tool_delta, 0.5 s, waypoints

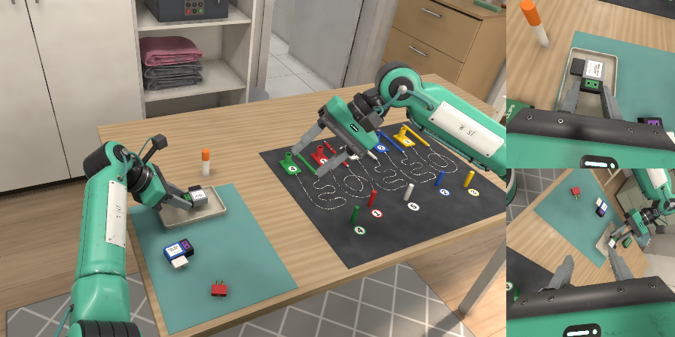R 149 461 628, -61 78 -8, -79 -60 16, 58. L -113 651 697, 63 70 33, 46 0 -89, 34. Camera 1493, 5 62 79, 100 -8 0

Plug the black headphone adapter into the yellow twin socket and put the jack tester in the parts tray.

R500500500 L484502511500500500490
